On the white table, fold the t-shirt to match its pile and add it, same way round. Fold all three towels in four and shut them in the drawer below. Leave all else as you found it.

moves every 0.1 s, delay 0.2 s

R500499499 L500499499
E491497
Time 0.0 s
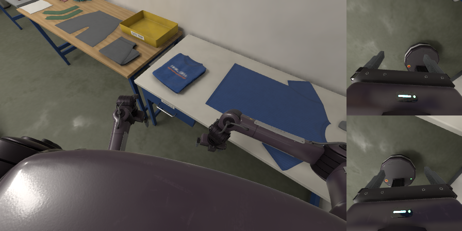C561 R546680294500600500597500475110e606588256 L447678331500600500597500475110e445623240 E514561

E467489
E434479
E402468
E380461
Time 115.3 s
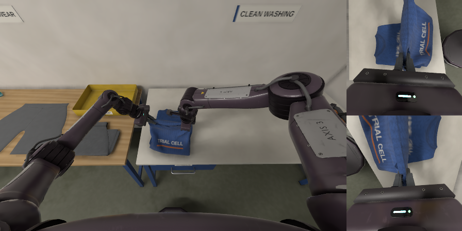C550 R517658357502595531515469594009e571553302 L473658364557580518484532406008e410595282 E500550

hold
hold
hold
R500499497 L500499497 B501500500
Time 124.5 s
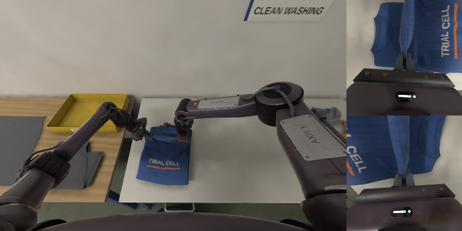C550 R513667339501600510513490599009e567558303 L469667344556583501487510401007e406599275 E500550

Re502510500 Le499515504
Re502510500 Le499515505
Re502510500 Le499515505
R501500499e502510500 L501499499e499515505
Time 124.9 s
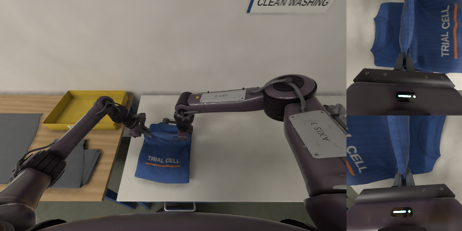C550 R513660339501600510513490599009e570554303 L469660344556583501487510401007e404599275 E500550

Re501511500 Le499515505
Re501510499 Le500512505
Re500508500 Le499508505
Re500506500 Le498504505
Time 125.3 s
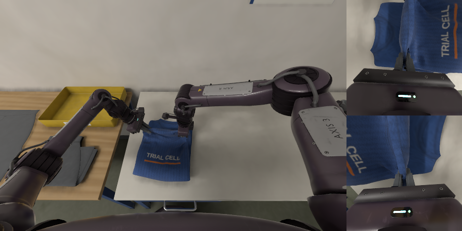C550 R513651339501600510513490599009e571549302 L469650344556583501487510401007e402596276 E500550

R501500499e499506500 L501501498e498503505
Re499505500 L501500499e499501504
Le501501503
hold
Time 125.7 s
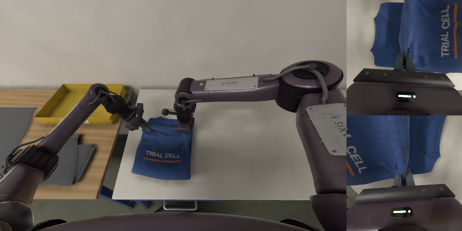C550 R513645339501600509513490599009e572546302 L469645344556583501487510401007e401593277 E500550

hold
hold
R502503504497499500500 L501503504497500500500
R503506510495499500500 L502506510495500500500e512490518
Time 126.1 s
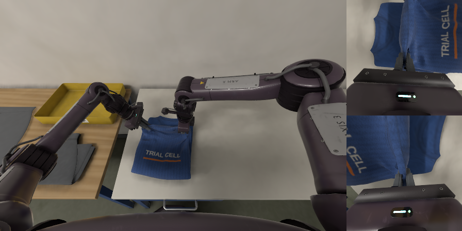C550 R512645339501600509513490599009e572545302 L469645344556583501487510401007e401592277 E500550

R503507513495500500500 L503506513495500500500e513486521
R502507512495501500500 L502506513495500500500e515485521
R502506511495500500500 L502506511495500500500e519485522
R502506511495500500500 L502506510495500501500e521484522
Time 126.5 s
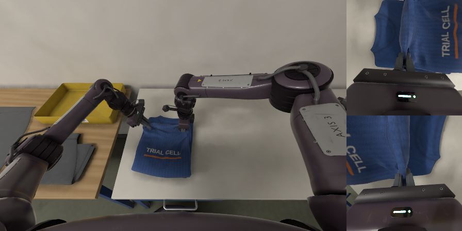C550 R513648344501600501513498599009e567548303 L470647350556582494487502401007e406587285 E500550

R502508510495500500500 L502507509495500501500e523484520
R502510507495500500500 L502509508495500500500e527485520
R502510507495500500500 L502511506495500500500e531485520
R502511506495500500500 L502510505495500501500e537483521
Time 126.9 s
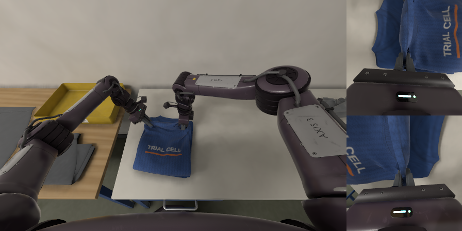C550 R514652349501600493512507599009e560551304 L470651355556582487487494401007e414581293 E500550

R502509504496500500500 L502508503495500501500e540483518
R502506503498500500500 L501505502e540486515
R502505502498500500500 L501506502499499501500e535490510
R502506503498500500500 L501506501499499501500e528492506
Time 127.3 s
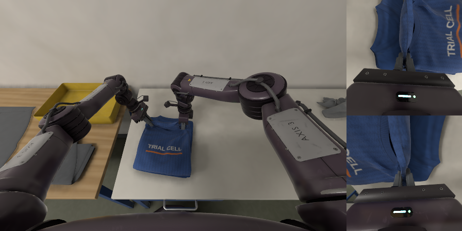C550 R514655351501599487513513598009e552555304 L471655358556581482486487402008e429574300 E500550

L499504500499500501500e518495504
Le509499501
L500503498
hold
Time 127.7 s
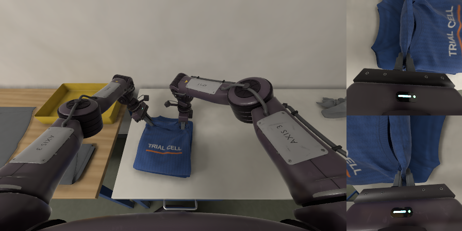C550 R514656353501599484513516598009e548557304 L470656359556581480487485402008e437572303 E500550

hold
L500502497
R502500500 L500500497
R502498500501500499525 L500499497501500500526e491500499
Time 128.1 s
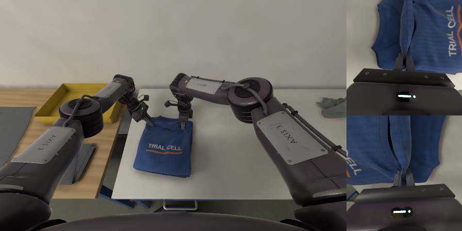C550 R514656353501599484513516598009e548558304 L470656359556581480487485402008e437572303 E500550

R502498501503500499500 L501500498502500500500e484501498
R502499502504500500500 L501500500504500500500e481502497
R503499503505500500500 L501499501505500500500e481503496
R501499503505500500500 L501499501505500500500
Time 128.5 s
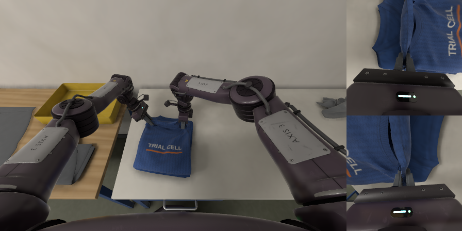C550 R514656353501599487513513598021e550556304 L471655360556581482487488402008e431572301 E500550

R501498503505500500500 L502499500505500500500
R501497503505500500500 L502498500505500500500
R502498505506500500500 L502498503506500500500
R502500508506500500500 L503498507506500500500e499497499
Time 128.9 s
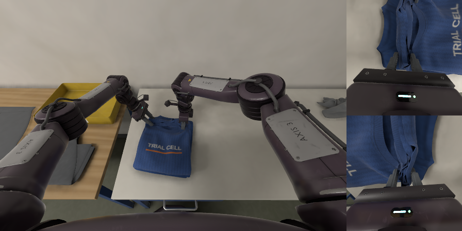C550 R515655355501600494513506599034e554555304 L471655361556582488487495401034e422573299 E500550

R503500510506500500500 L503499509506499500500e501497502
R502500511506500500500 L503499510506500500500
R502500510507500500500 L502500509506500500500
R502500510507500500500 L502499509506500500500
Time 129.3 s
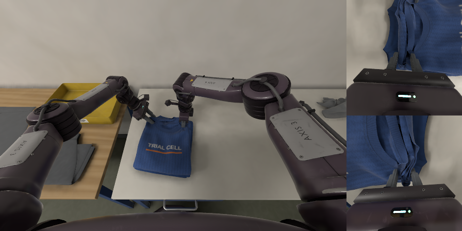C550 R515655360502600503513497599034e556554304 L471655366556583496487504401034e420572298 E500550

R503499510506500501500 L502500509506500500500
R502500510506500501500 L503499509507500500500
R502500510506500500500 L502500509507499500500
R502500510506500500500 L502499509506499500500
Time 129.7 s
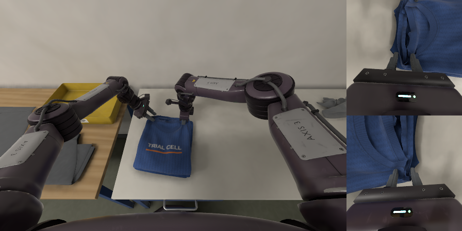C550 R516656365501599513513487598034e558554304 L472655371556583504487513402034e420573298 E500550

R502500510506500500500 L501499509506500500500
R502498509507500500500 L502497509506500500500
R502486506507500500500 L502486504506500500500
R502473502506500500500 L501473500507500500500
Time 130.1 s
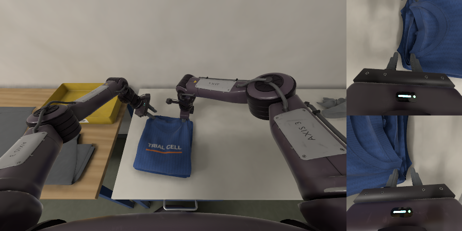C550 R516656370502598522513478597034e559554304 L473655376556582511487522403034e419574298 E500550

R501467498506500500500 L500467497507500500500
R500466497506500500500e510480498 L500466497506500500500
R501467499506500500500e508479497 L501466498506500500500
R501470500506500500500 L501470499505500500500
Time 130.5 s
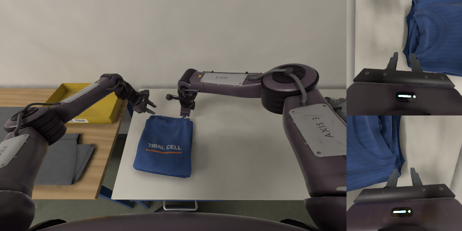C550 R516643371502595531513469594034e566546303 L473642377556580519487532406034e408571294 E500550

R501482499 L501482499503500500500
hold
hold
hold
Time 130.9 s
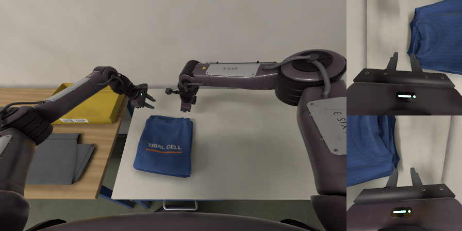C550 R516634371502593536513464592034e568541302 L473634377556579524487537408034e404569292 E500550

L501499498
hold
B498499500
B492494500
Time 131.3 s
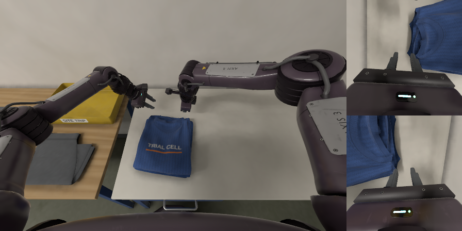C550 R516635371502593536513464593034e568541302 L473634377556579524487536408034e404569292 E500550

B483488500
B474482500
B466476499
B460471499
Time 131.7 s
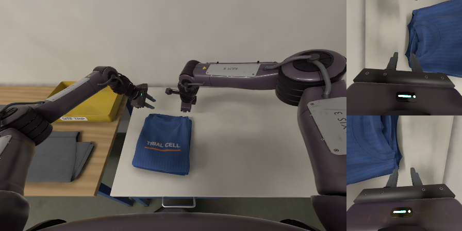C551 R517635370502593535513465593034e570540300 L473634376556579523487536408034e405569290 E500550

B455468500
B451465500
B448463499
B446462499
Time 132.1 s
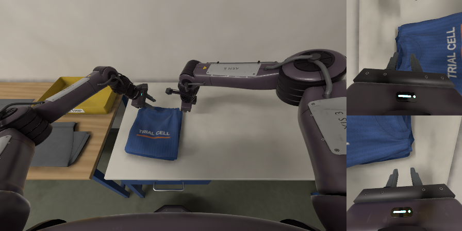C550 R517635371502593536513464593034e569541301 L473634376556579523487536408034e404569291 E500550

B446462500
B448463500
B452466499
B457469499
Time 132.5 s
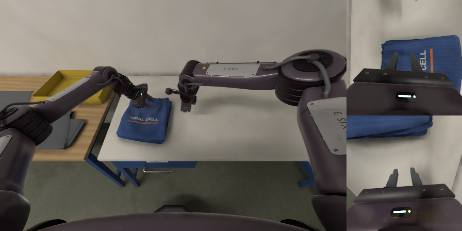C550 R516634371502593536513464592034e566541305 L473634377556579524487537408034e402569295 E500550

B463473500
B470478500
B477484500
B485490500
